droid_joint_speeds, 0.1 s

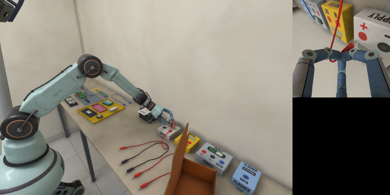R joints 12 42 86 -91 38 4, 632 -304 108, 40 -74 -55, 61 66 -44, 0, tips 0 -8 134, 5 3 131, -8 6 134. Torso joints 243. Base. Camera 17 -736 629, 61 67 -43, 74 -67 1

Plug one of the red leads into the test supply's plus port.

[0.05, -0.03, 0.01, 0.23, -0.16, -0.17, 1.00, 0.000, 0.000, 0.000, 0.000, 0.000, 0.000, 0.000, 0.000, 0.000, 0.000, 0.000, 0.000, 0.00]
